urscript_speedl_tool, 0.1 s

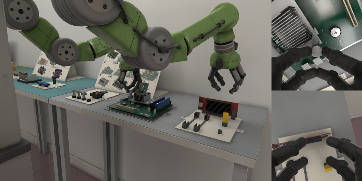R 337 172 742, 30 90 30, 71 0 -71, 30, tips 18 -23 147, 18 23 147, -18 23 147, -18 -23 147. L -28 235 940, -3 100 7, -93 0 -37, 13, tips 19 14 146, 18 -15 145, -18 -5 142, -18 5 142. Base. Camera 1192, 0 25 97, 100 -1 0

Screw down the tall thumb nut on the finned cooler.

speedl(in_tool([0.000, 0.000, 0.000, 0.00, 0.00, 0.00]), a=5) # right
rq_move(195) # right
set_thumb([0.000, 0.000, 0.000]) # right
set_index([0.000, 0.000, 0.000]) # right
set_middle([0.000, 0.000, 0.000]) # right
set_ring([0.000, 0.000, 0.000]) # right
speedl(in_tool([0.003, -0.037, -0.001, 0.13, 0.01, 1.98]), a=5) # left
rq_move(255) # left
set_thumb([0.000, 0.009, 0.005]) # left
set_index([0.000, -0.011, 0.010]) # left
set_middle([0.000, -0.011, 0.007]) # left
set_ring([0.000, 0.010, 0.007]) # left
set_base([0.000, 0.000, 0.00])
